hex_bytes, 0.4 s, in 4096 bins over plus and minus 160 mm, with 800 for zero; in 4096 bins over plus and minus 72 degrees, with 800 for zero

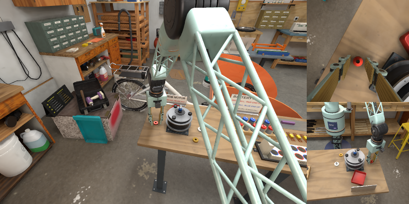R 18 707 706, 0 100 0, 98 0 18, 48. Base. Camera 732, 0 60 80, 100 0 0

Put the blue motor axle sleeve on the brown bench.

7FF8024F7800800800BAA800800800
